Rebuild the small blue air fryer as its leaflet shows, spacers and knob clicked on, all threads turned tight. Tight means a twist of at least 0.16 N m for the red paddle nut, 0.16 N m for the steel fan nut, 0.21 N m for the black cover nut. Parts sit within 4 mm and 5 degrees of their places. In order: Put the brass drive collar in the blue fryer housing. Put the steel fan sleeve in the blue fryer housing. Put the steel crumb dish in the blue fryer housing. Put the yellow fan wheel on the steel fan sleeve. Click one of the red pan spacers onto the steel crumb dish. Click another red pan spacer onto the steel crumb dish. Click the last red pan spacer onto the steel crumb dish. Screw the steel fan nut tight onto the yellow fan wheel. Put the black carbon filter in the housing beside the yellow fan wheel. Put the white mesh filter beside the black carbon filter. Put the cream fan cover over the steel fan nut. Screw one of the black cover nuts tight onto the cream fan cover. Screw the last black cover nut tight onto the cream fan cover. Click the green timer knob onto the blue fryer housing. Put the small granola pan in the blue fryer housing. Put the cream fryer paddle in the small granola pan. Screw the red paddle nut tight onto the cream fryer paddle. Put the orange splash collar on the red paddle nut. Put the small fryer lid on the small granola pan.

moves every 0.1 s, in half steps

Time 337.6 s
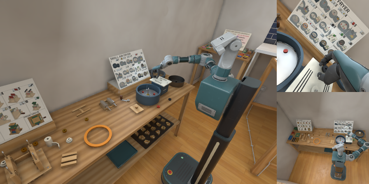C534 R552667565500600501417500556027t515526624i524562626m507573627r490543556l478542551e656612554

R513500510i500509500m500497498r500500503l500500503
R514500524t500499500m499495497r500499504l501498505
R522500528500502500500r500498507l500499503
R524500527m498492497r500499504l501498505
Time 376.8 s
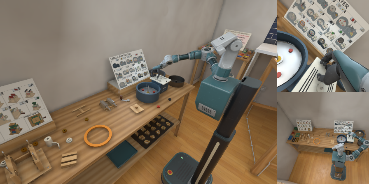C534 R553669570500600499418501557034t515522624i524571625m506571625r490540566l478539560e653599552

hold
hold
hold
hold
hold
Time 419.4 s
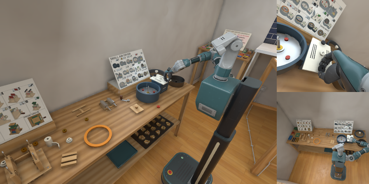C534 R579669554500600500454499589018t514531624i524563625m505563625r490540558l479540552e669598551

R501500497500556500500e446486505
R501500497498556501500
R502500499497556499500t505528489r500501499l500501499
R504500498499556498500
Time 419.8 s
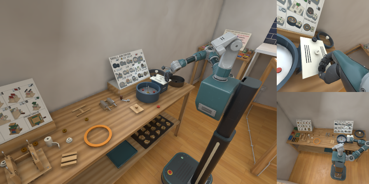C534 R579669554499600500493500600017t512531623i524563625m505563625r490541557l478541551e658596552

R503500497499552498500e450496499
R503500497500532500500t508528489r499502499
R503498497500512500500
hold
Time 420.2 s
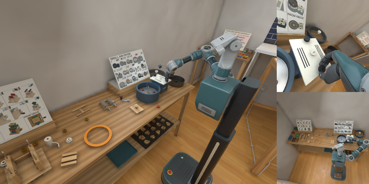C534 R579669554499600501517499599017t511531623i524562625m505563625r490543556l478542551e651595551

R503500497499502498500
hold
R501498497500500500500t510528489
hold
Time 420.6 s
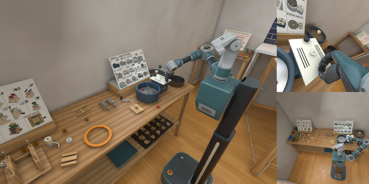C534 R579669554500600501517499598017t512531623i524562625m505563625r489543556l478542551e651595551

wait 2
Rt509525490i497488495m500487494
Rt504511497i499495498m500494498
Rt500499500i500501500m500501500
Rt500499500i500501500
Rt500499500i500502500m500502500
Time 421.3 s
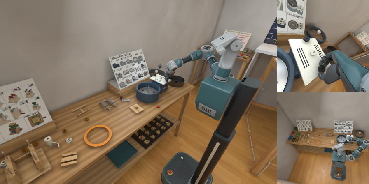C534 R579669555500600501517499598021t512528624i525564625m505565626r489543556l478542551e651595551

Rt500499500i500502500m500502500
Rt501496500i500504500m500505500
Rt502495500i499505500m501504500r500499502l500499501
R498500496t503496500r500498506l501498505
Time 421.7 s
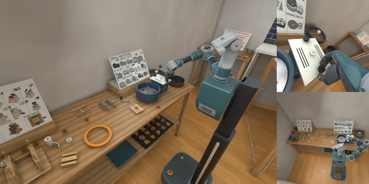C534 R579669555500600501517499598030t513524624i524569625m505569626r490543556l478541551e651595551

Rt502499500i499502500r500498504l500498504
R500500496500496500500r500498507l501498506
R501498497500468500500
R504498498499430498500r500499505l501500504
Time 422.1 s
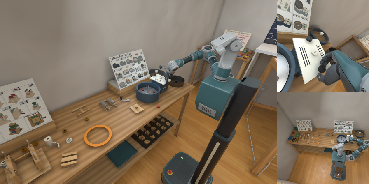C534 R579669554500600500502500600031t514524624i524570625m506569626r490540564l478539558e653596552

R506500498501406497500l501500502e599510499
R504498498502400499500
R500498496503398501500m501501500l500500501e601518487
R498498496503398501500
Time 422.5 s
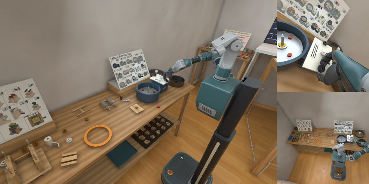C534 R580669554501600501435500576031t514524624i524570625m506570625r490540566l479539559e673598550

R498498496501406502500
R500496500501418502500
R500496500500424500500
R499498498500428500500
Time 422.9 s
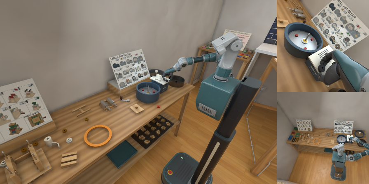C534 R580669554501600501404501526032t514524624i524570625m507570625r490540566l478539560e683601548

R497498499501430502500
R499498498503430501500e498532505
R499498498502426499500e491550510
R501500497500422500500e475552512
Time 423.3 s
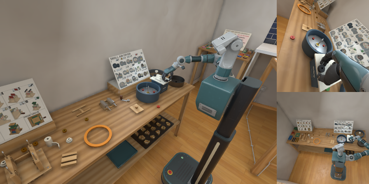C534 R580669554500600501403501475032t514524624i524570625m507570625r490540566l478539560e682607549

R500500496500442500500
R498498494501472502500
Rt501501500m500499500
Rt501505499i500498500m500497499r500500499l501500499
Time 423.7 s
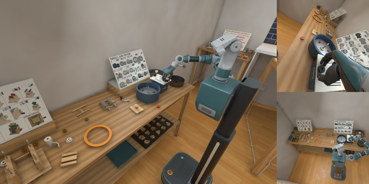C534 R579669554499600501410500457031t515524624i524570625m507569625r490540566l478539560e679611550

R501500497t500500501i500500501m500501500r501500500l501500500
Rm500501500
R501500497i500501500r500500501
R501500497t500499500
hold
R502500499
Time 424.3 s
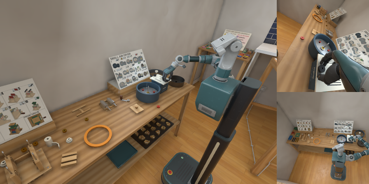C534 R580669554499600501410500457031t515524624i524570625m507570625r490540566l479539560e679611550

hold
R501500497
Rt500504500i500496500m500496500
R498500496t500505500i500495500m500495500
R498498496
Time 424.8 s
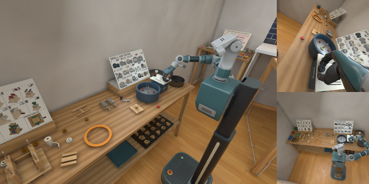C534 R580669555499600501410500457026t515526625i524567625m507567625r490540566l479539560e680611550

Rt500505500i500495500m500495500
Rt500501500i500499500m500499500
Rt501513496i499494498m499494497r500501498l500500498
R500500496500506500500t502525491i498489496m499489495r500500497l500500497
R500500496500526500500t503531487i498485495m499486494
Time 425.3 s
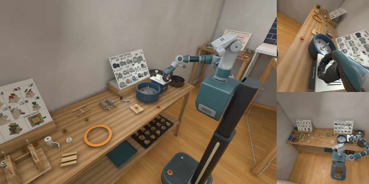C534 R580669554499600501409500458020t515529624i524564625m506564625r490540565l479539558e680611550

R498498496500546500500r500500497l501500497
R498498496498554501500t505530488i498485495m499485494r500500497
R499498498499554503500t507530488l501501498
R498498501501556502500t508530488i497488496r500500497l500500498
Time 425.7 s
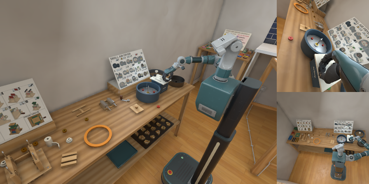C534 R580669554499600500400500492018t511530624i524561624m506565625r490540561l479539555e684610549

R499498503501550502500t509530488m500484493l500500498
R499496503500530500500e506490498
Rt512529488r500501497l500501498
hold
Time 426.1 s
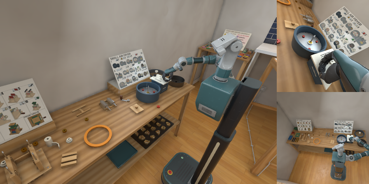C534 R580669554500600500401499514018t510531623i524562625m507565625r490540559l479540553e685609548

hold
R501498497500500500500t513530488i497488496r500501499l500501499
hold
hold
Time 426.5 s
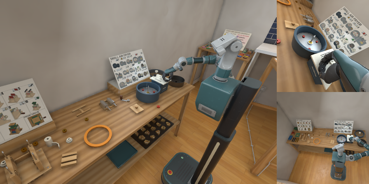C534 R580669554499600500401499514018t511531624i525562625m507565625r490541557l478541551e685609548

Rt513530487i497487495m498483492r499501499l500501499
Rt510523492i497490497m499487495
Rt503508498i499497499m500495498r500501500l501500500
Rt499499500i500501500m501501500r501499501l500499501
R499500498t499499500i500501500m501501500
